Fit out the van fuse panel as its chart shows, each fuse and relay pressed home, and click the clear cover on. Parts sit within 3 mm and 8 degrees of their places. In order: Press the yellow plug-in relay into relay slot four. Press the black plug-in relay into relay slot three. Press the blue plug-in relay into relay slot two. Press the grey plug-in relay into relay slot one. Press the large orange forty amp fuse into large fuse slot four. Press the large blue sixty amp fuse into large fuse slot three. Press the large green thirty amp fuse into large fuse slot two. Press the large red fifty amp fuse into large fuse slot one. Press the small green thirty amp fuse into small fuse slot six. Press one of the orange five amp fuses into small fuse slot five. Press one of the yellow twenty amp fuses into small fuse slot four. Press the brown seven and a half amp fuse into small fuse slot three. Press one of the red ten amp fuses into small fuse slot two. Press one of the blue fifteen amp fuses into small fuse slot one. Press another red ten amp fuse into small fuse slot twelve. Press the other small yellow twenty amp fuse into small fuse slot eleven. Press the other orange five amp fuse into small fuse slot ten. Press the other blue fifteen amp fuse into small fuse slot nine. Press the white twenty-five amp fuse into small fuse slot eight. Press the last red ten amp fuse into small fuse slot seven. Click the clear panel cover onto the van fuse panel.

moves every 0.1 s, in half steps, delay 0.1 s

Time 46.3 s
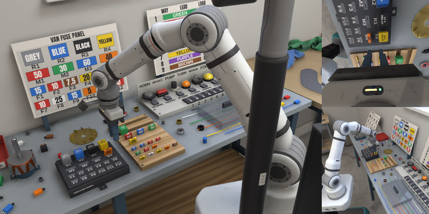C530 R453658480499600500448500586021e525555441

R564512589
R561520586
R551528571
R538534554
R523534532
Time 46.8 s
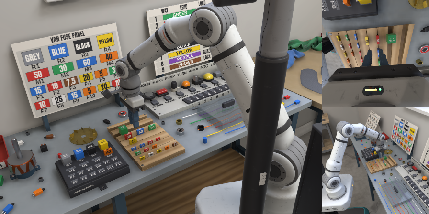C530 R468662500500600500448500586021e529556450

R512528515
R505516504
hold
hold
hold
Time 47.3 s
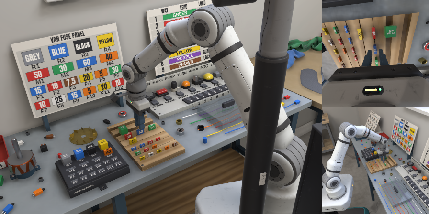C530 R470667503500600500448500586021e528558452

R498514499
R500530500
R500536500
R500528500
hold
hold
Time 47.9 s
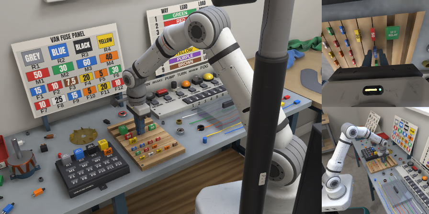C530 R470673503500600500448500586021e526560454

R500500500
R500500500500500500479
hold
hold
hold
hold
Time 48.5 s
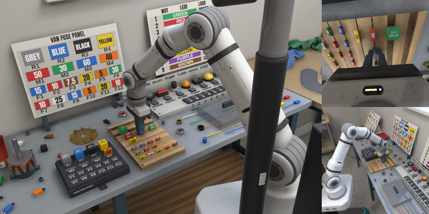C530 R470673503500600500448500586009e526560454

hold
R500488500
R500468500
R491446490
R478428473
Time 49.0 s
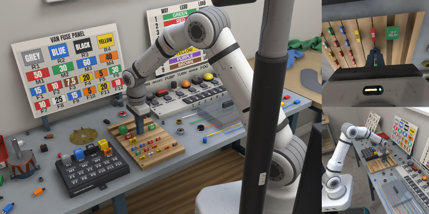C530 R470669503500600500448500586008e527558452

R460428452
R447438434
R436456424
R430472417
R429484415
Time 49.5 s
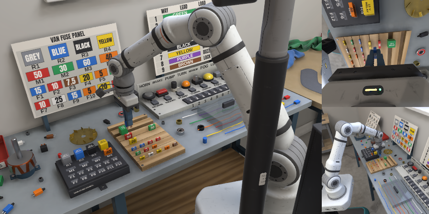C530 R458655489500600500448500586008e526555442

R429494413
R429504415
R429514415
R437526426
R453540443
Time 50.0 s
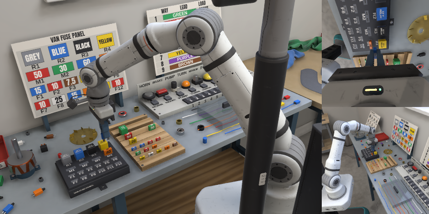C530 R440655468500600500448500586008e516559435

R472544465
R486538485
R497524497
hold
hold
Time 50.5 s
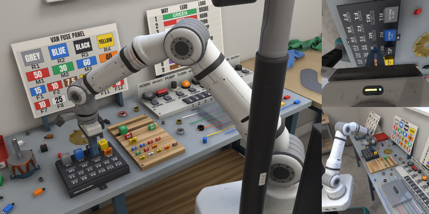C530 R434664461500600500448500586008e511562434

hold
R500500500
hold
R500502500
R500506500
R500512500
R503516499
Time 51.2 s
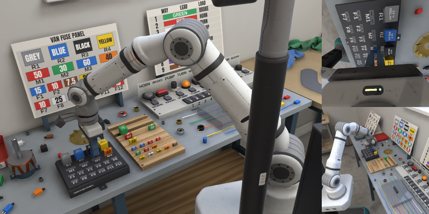C530 R434665462500600500448500586008e511562435

R503522499
R502528501
R500532500
R500534500
R500530500
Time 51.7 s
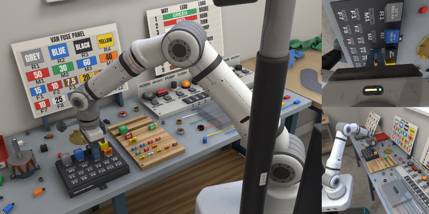C530 R434668461499600500448499586008e509564435

R500528500
R500516500
R500502500
R500498500
hold
